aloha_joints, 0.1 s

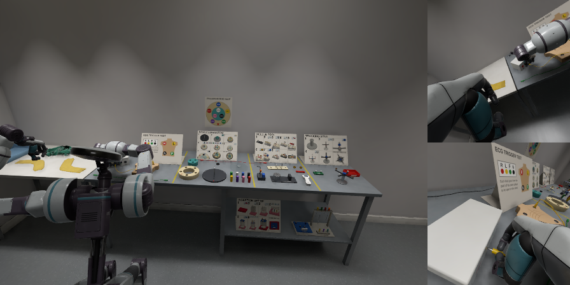R joints 132 -4 -96 69 68 -105 148, 842 199 37, 24 16 -96, 30 -95 -9, 0, tips 25 43 133, 27 68 136, 9 56 78. L joints 150 98 -60 124 101 -103 29, 429 496 334, 0 0 -100, -100 -1 0, 9, tips 24 -37 133, 26 -79 135, 8 -54 93. Torso joints 285. Base. Camera -897 -499 949, 92 -11 -38, -12 -99 1
[2.615, 1.703, -1.051, 2.172, 1.759, -1.794, 0.500, 0.07, 0.024, -0.037, 0.133, 0.026, -0.079, 0.135, 0.008, -0.054, 0.093, 2.307, -0.069, -1.681, 1.211, 1.189, -1.827, 2.583, 0.00, 0.025, 0.043, 0.133, 0.027, 0.068, 0.136, 0.009, 0.056, 0.078, 0.285, 0.000, 0.000, 0.000]

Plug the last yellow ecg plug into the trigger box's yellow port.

[2.617, 1.702, -1.049, 2.171, 1.759, -1.796, 0.501, 0.08, 0.024, -0.036, 0.133, 0.026, -0.080, 0.135, 0.008, -0.054, 0.093, 2.301, -0.074, -1.670, 1.195, 1.174, -1.829, 2.570, 0.00, 0.026, 0.051, 0.130, 0.028, 0.062, 0.133, 0.009, 0.056, 0.078, 0.285, 0.000, 0.000, 0.000]
